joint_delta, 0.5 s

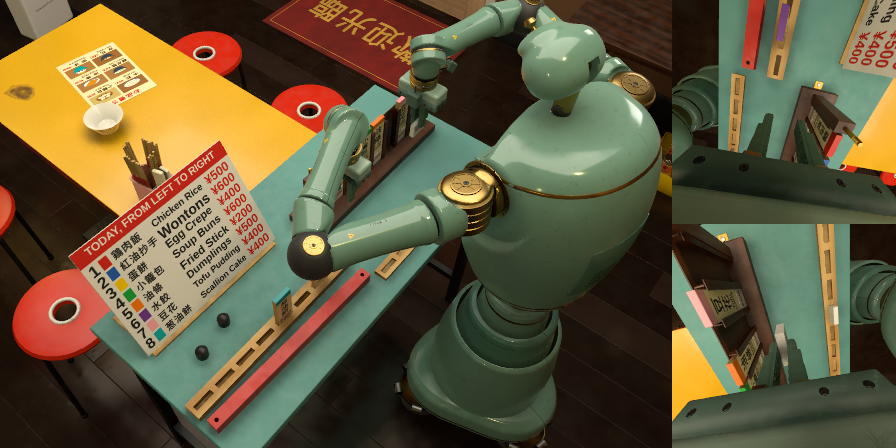R joints 107 7 -90 97 -117 109 -49, 416 36 1011, -1 0 -100, -97 -23 1, 11. L joints 90 81 -69 136 140 -123 22, 341 329 1017, 1 0 -100, 97 24 1, 31. Torso joints 296. Base. Camera -372 894 2119, 47 -36 -80, -60 -80 1

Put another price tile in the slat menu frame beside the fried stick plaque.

R532434474240520522288489 L453740438493373654170500 B500500500
